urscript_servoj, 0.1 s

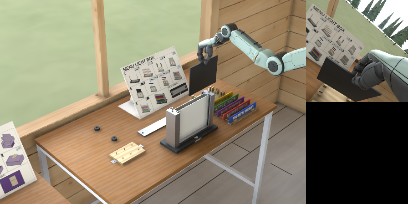R joints 79 49 58 4 -66 -5, 263 -786 246, 2 -7 -100, 27 -96 7, 1, tips 20 47 148, 31 66 150, 8 67 150, -14 51 68. Torso joints 775. Base. Camera 1550 1085 1344, -39 -76 -52, -89 46 -1
servoj([1.3815, 0.8550, 1.0171, 0.0644, -1.1559, -0.0931])
rq_move(253)
set_thumb([0.020, 0.047, 0.148])
set_index([0.031, 0.066, 0.150])
set_middle([0.008, 0.067, 0.150])
set_ring([-0.014, 0.051, 0.068])
set_torso([0.775])
set_base([0.000, 0.000, 0.0000])

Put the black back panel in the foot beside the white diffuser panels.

servoj([1.3414, 0.8265, 1.1502, 0.0355, -1.2629, -0.0487])
rq_move(255)
set_thumb([0.021, 0.065, 0.142])
set_index([0.029, 0.058, 0.147])
set_middle([0.008, 0.059, 0.146])
set_base([0.000, 0.000, 0.0006])
